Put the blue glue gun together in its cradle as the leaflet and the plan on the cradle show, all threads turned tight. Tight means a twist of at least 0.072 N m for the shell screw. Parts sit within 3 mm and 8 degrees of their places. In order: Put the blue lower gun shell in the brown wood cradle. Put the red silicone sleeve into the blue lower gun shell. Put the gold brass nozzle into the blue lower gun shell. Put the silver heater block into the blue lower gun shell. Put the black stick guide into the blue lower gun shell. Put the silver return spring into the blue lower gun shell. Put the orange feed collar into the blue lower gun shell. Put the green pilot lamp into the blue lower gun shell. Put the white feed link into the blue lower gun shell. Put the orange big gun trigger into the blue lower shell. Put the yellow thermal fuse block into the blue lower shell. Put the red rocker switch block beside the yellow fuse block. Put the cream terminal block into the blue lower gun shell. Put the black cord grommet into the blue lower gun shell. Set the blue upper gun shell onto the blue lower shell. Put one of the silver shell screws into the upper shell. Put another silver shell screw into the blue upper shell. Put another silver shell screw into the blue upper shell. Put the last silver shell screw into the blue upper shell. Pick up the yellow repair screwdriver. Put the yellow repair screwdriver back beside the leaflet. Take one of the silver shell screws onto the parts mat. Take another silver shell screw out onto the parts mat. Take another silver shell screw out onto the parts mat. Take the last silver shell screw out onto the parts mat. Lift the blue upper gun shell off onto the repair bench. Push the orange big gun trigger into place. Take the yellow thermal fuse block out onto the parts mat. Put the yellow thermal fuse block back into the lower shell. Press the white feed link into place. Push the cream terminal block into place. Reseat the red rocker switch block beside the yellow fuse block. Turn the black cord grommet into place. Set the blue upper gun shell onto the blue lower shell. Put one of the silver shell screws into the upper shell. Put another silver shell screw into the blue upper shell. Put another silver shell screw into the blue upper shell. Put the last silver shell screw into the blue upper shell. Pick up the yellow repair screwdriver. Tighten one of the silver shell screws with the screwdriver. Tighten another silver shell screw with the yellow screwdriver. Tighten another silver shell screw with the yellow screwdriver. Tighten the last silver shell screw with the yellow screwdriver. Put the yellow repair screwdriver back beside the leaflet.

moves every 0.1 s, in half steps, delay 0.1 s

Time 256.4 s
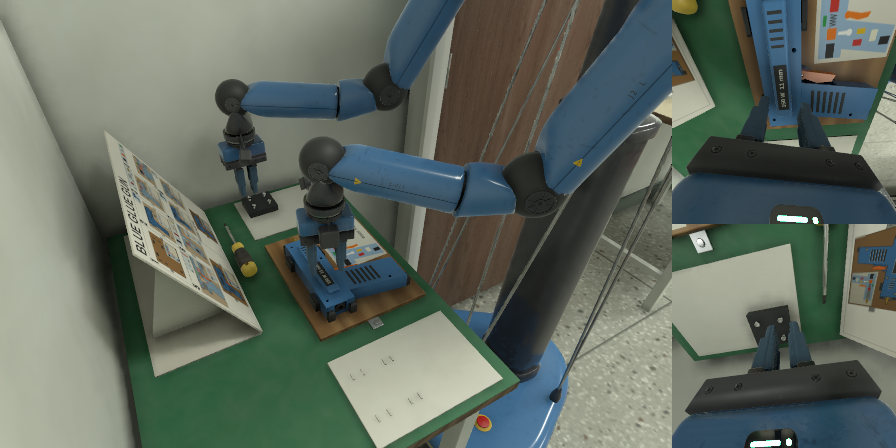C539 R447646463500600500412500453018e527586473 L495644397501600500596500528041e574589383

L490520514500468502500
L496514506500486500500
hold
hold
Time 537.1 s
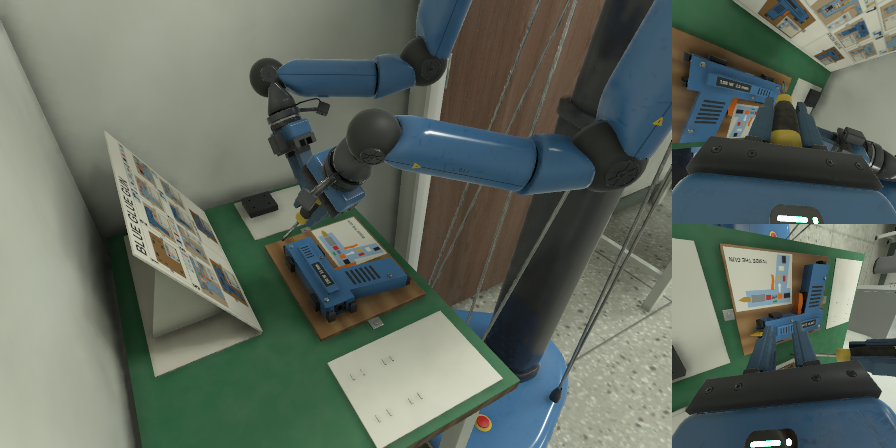C539 R487625435536582457547443432026e546573475 L487616402455582536445443561030e593575379

R480490460520546458500
R482488460520546460500
R482488460522544458500
R482490462524542458500
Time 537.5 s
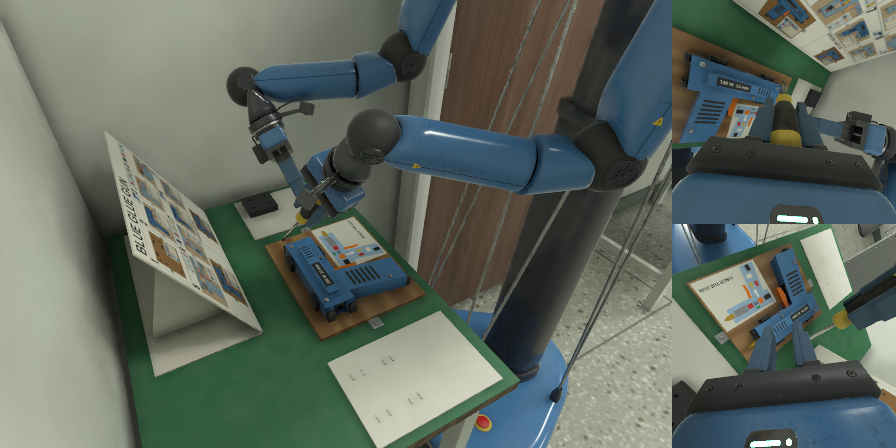C539 R483623426547576454501448415026e535570471 L487616402455582536445443561030e593575379

R482488462526542458500
R484488460526542458500
R482488460528540458500
R484492462530536458500
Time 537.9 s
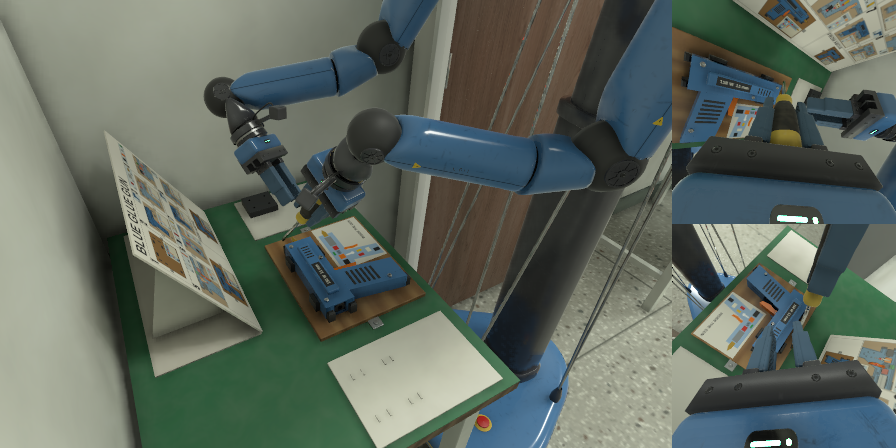C539 R479620417556568452460472413026e523564467 L487616402455582536445443561030e593575379

R492498462526530464500
R504508464520524474500
R516518470510514486500
R526524476
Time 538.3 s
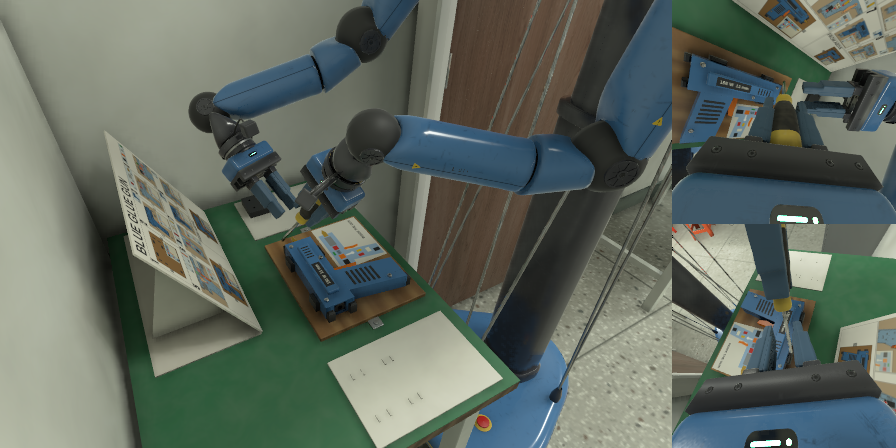C539 R478621409562562452439500421026e513556461 L487616402455582536445443561030e593575379

R528524480
R524522484500500502474
R512512490
hold
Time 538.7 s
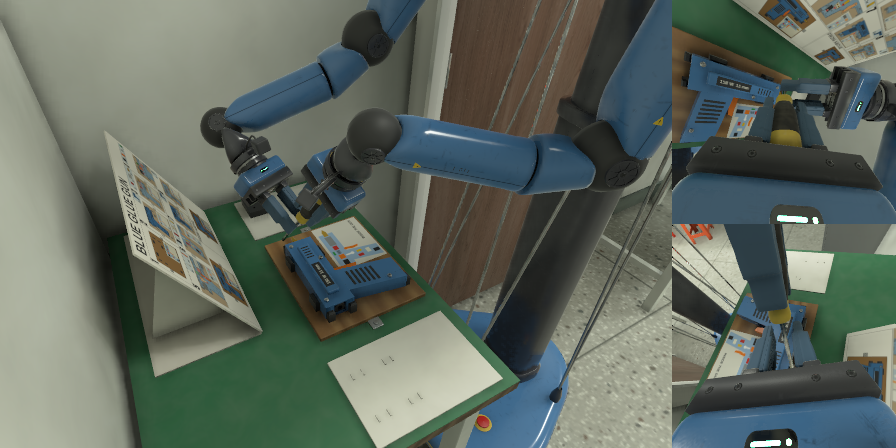C539 R484626405562562451438500421026e515558459 L487616402455582536445443561030e593575379

R500500500
hold
hold
hold
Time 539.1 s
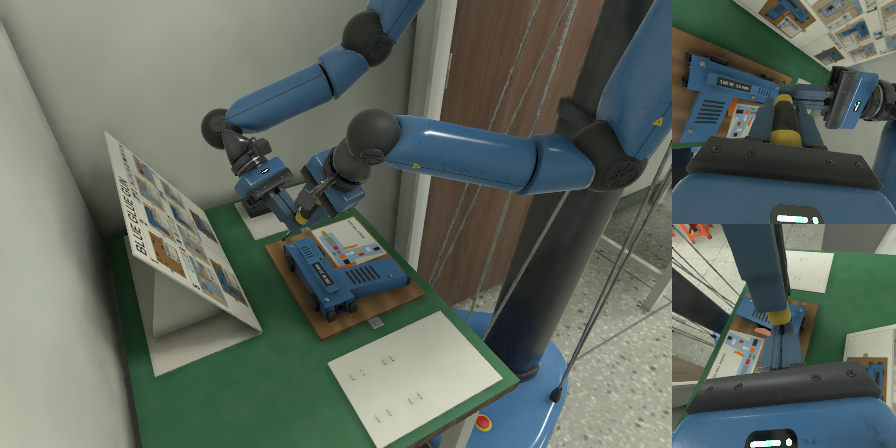C539 R483626405562562451438500422005e516558459 L487616402455582536445443561030e593575379

hold
L500500500500500500528
hold
hold
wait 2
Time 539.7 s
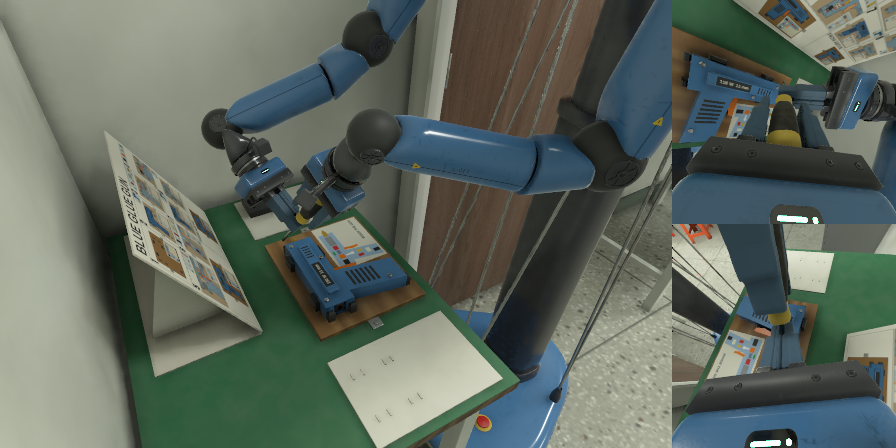C539 R483626405562562451438500422005e516558459 L487616402455582536445443561047e593575379

hold
hold
hold
L512478492
L524454482
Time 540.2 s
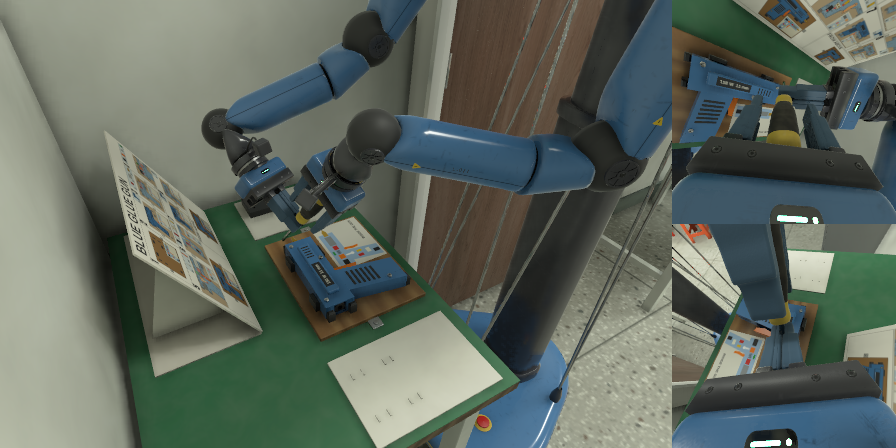C539 R483626405562562451438500421005e516558459 L487616402455582536445443561058e593575379

L536438472
L542432466498502500512
L548448458494502494500
R498500502502500500500 L553474445490500486500
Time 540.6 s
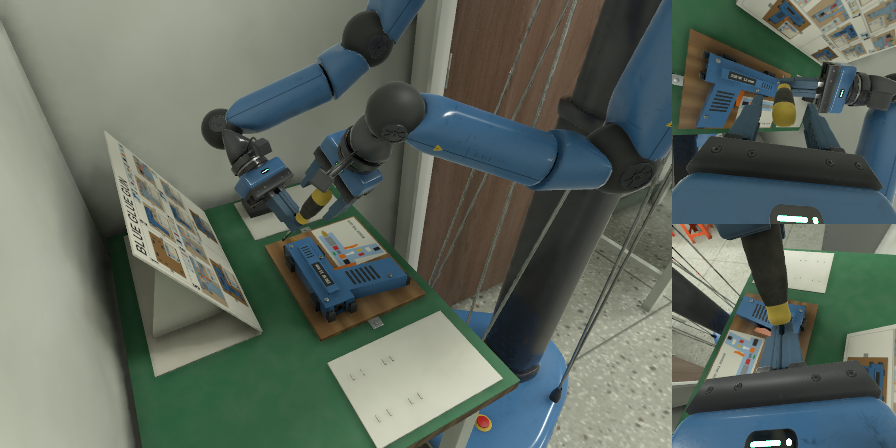C539 R483626405562562451438500421005e516558459 L494603396455582535445443562058e598575378

R482508514510506506500 L557510435482500476500
R462518526518510516500 L559540427476500470500
R442528541526514524500 L559552425476500468500
R428534549534518528500 L561552423476500466500
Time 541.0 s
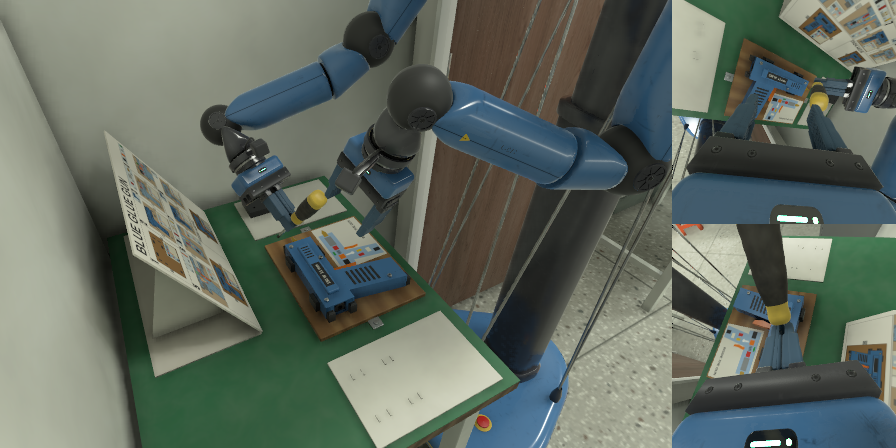C539 R479628408556569454435502424005e516559460 L507604382469592524438461568070e601575378

R424534553536522530500 L561552423474500466500
R423534557538522532500 L557548425474500470500
R423534559538520532500 L547538442480500476500
R421532557538520532500 L534526460486500482500
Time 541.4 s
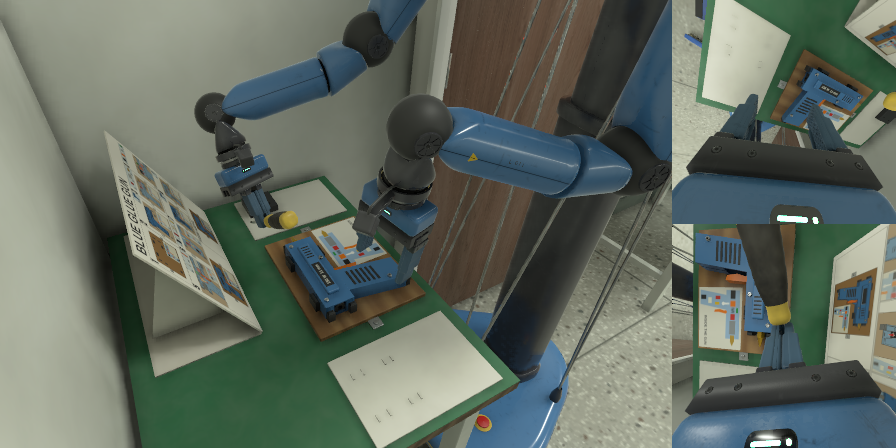C539 R463636419533589469423506436005e516559462 L520615366491599507432489572070e601576377

R423530557538520532500 L518514478492500490500
R428528553534518530500
R446522541526514524500
R466518526518510516500
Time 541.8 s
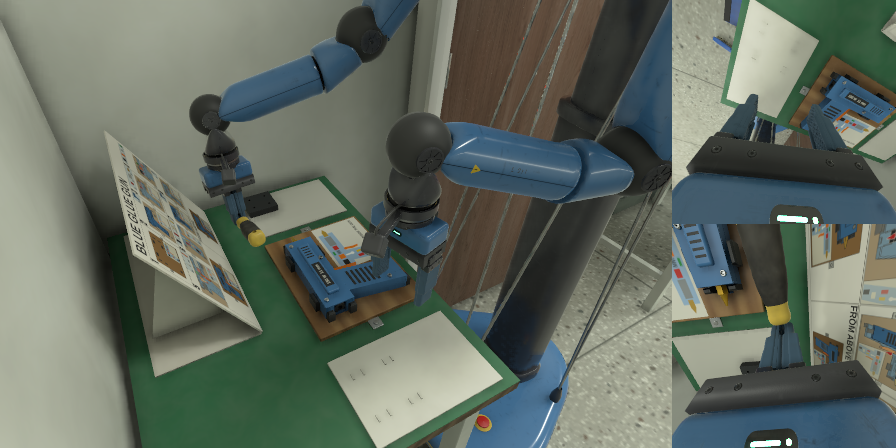C539 R446643432508599492414502450005e512556460 L525619360500600500431500573070e601576377

R484510512
hold
R500498500
R500498500500500500500
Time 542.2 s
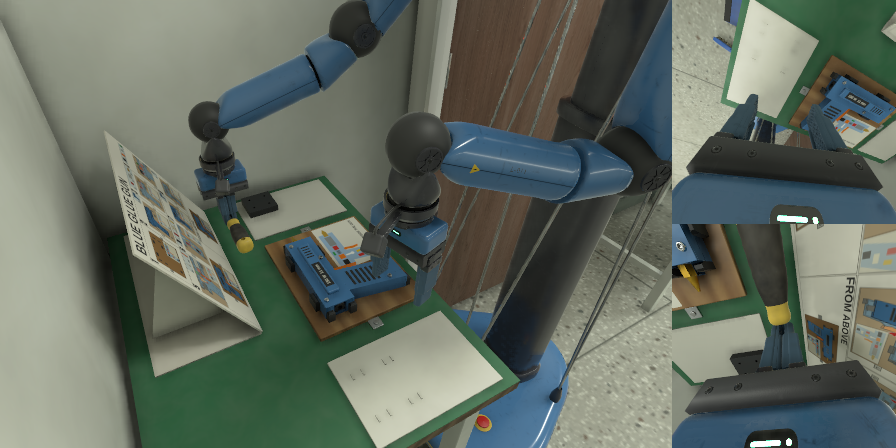C539 R441646435500600500411500454005e510553459 L524619360500600500431500573070e601576377

R500500500 L500500500
R500508500e500510500 L500510500e498510500
R500524500e500528500 L500526500e498526500
R502540500e498538500 L502540500e500538500
R500546498e494536498 L500546500e500540500
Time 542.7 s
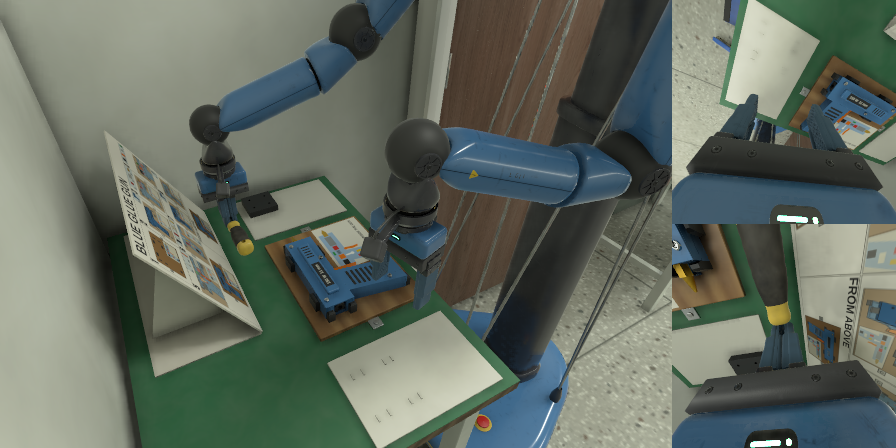C539 R441649435500600500411500454005e510556459 L524622360500600500431500573070e601578377

R500546498e492534496 L500546500e500540500
R500540500e498538500 L500540500e500540500
R500528500e510548504 L502528500e498540500
Re510532504
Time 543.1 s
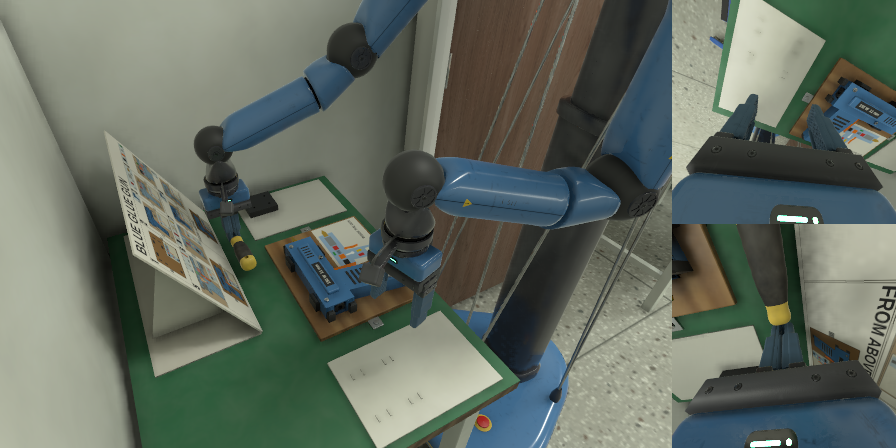C539 R441659435500600500411500454005e509564458 L524632360500600500431500573070e601587377

hold
hold
hold
hold
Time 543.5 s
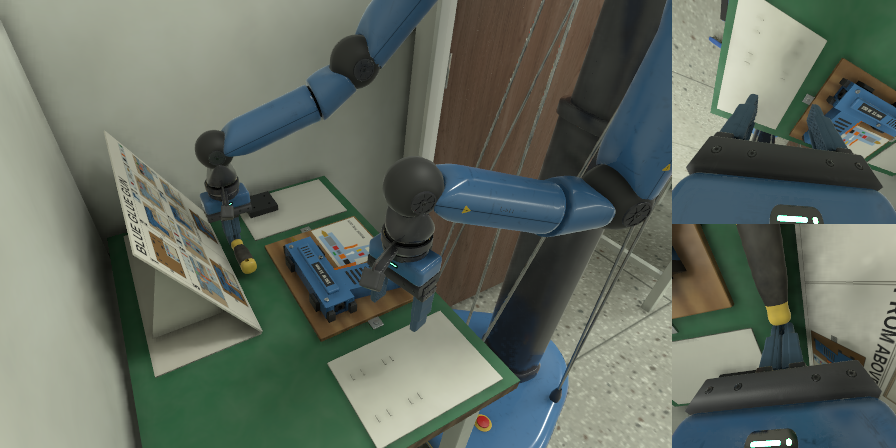C539 R441660435500600500411500454005e510568459 L525633360500600500431500573070e601590377

R500504500
R500508502
R502510502
R502508500
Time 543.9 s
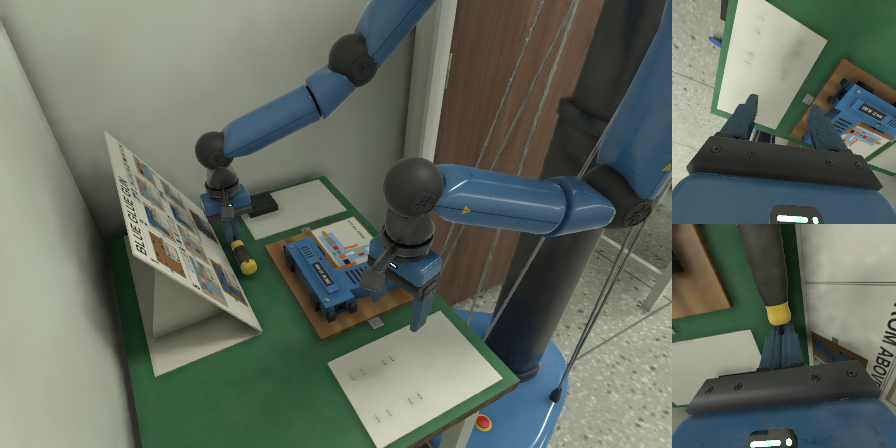C539 R441661435500600500411500454005e509567459 L525633360500600500431500573070e601590377

R500504500
hold
hold
hold
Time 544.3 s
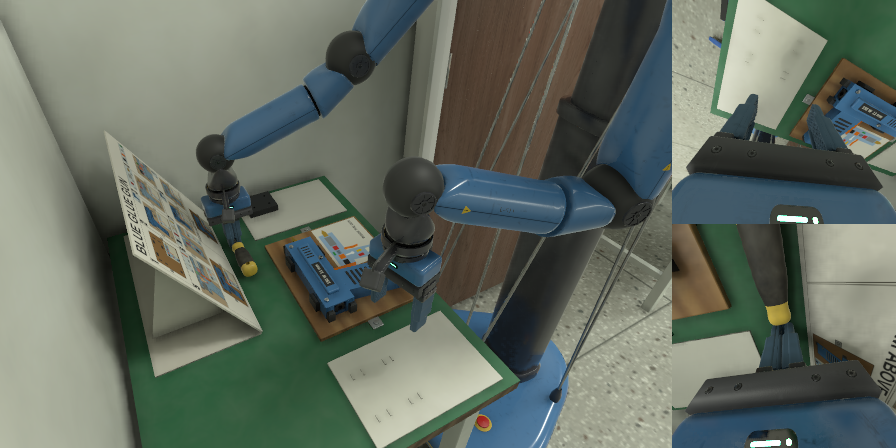C539 R441663435500600500411500454005e508566458 L525633360500600500431500573070e601590377

R502500500500500500519
hold
R500498500
hold
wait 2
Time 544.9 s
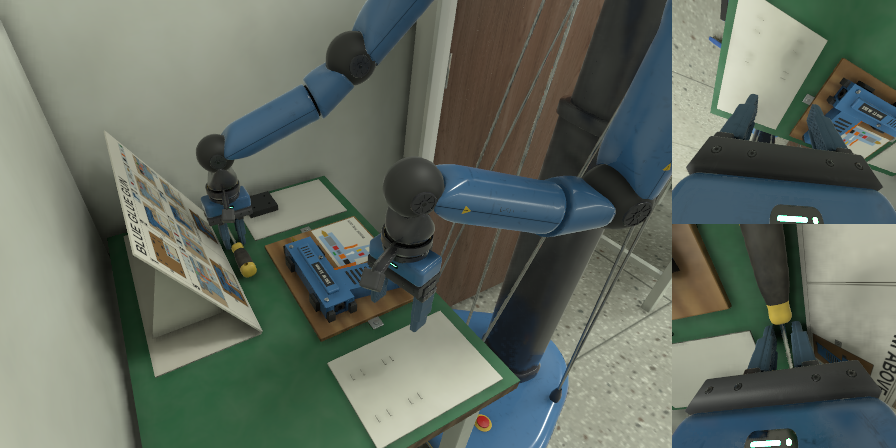C539 R441663435500600500411500454024e508566458 L525633360500600500431500573070e601590377

R500488500
R500466500
R502440500500500500540
R502420500500500500540
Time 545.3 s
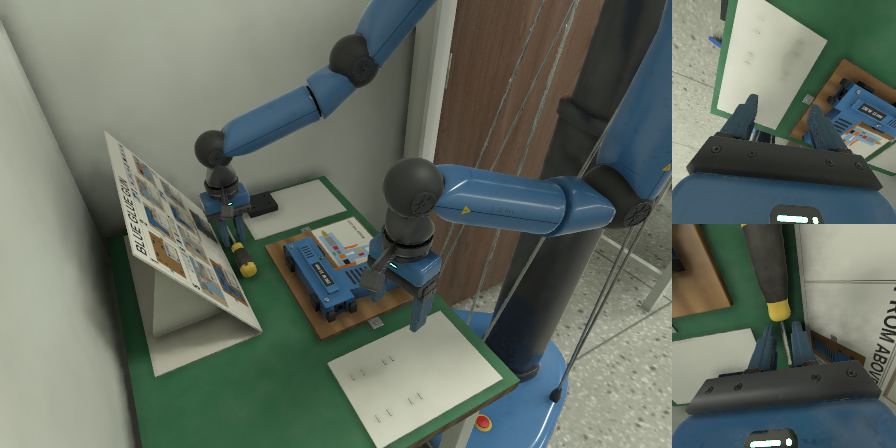C539 R441659435500600500411500454024e511569459 L524633360500600500431500573070e601590377

R502422500500500500540
R502440500500500500539
R500464500
hold
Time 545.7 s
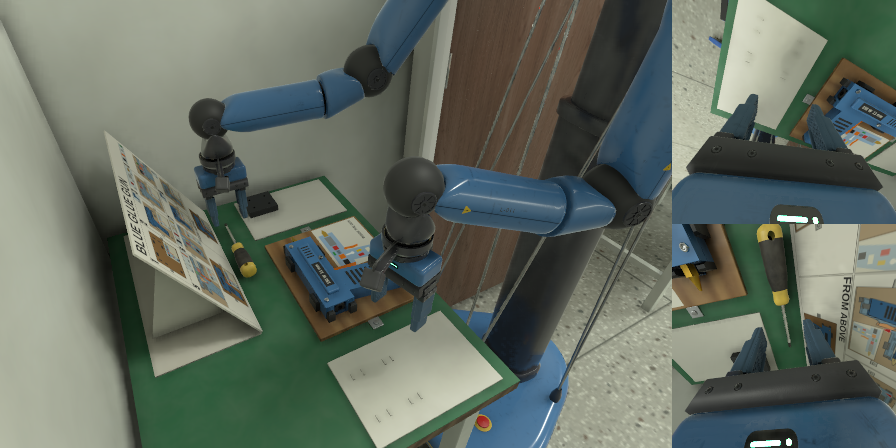C539 R442643435500600500411499454060e517574461 L525633360500600500431500573070e601590377

R500498500
hold
hold
hold
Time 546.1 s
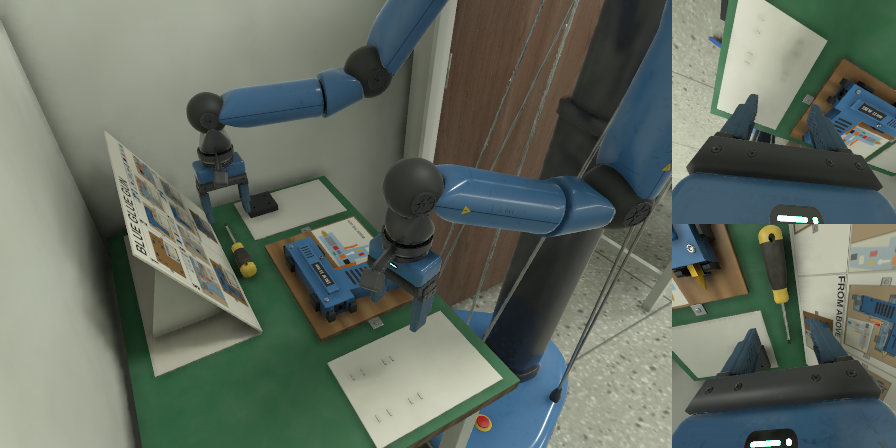C539 R441642435500600500411500454070e517574461 L524633360500600500431500573070e601590377

hold
hold
hold
hold
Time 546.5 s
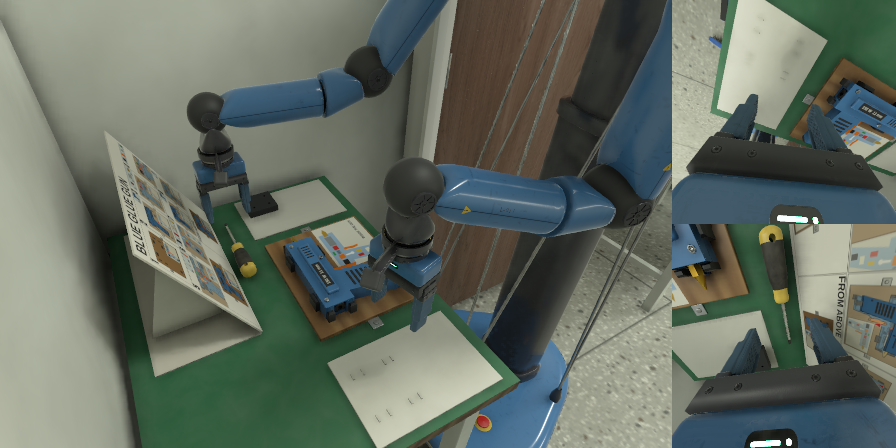C539 R441642435500600500411500454070e517574461 L525633360500600500431500573070e601590377

hold
hold
hold
hold
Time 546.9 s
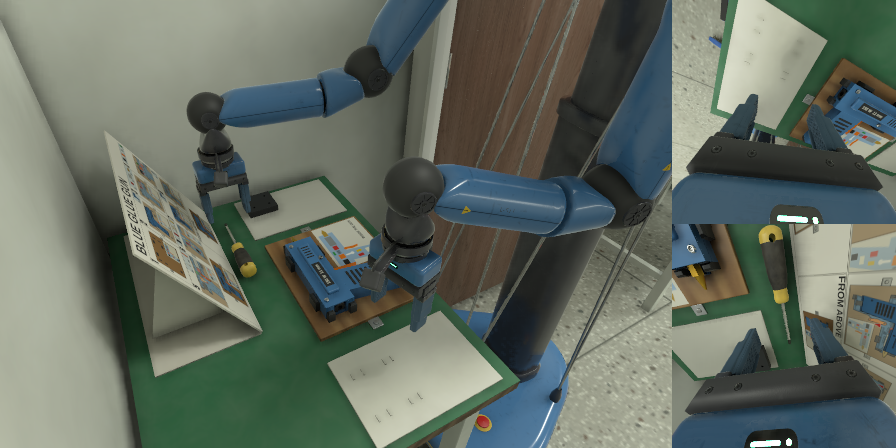C539 R441642435500600500411500454070e517574461 L525633360500600500431500573070e601590377

done
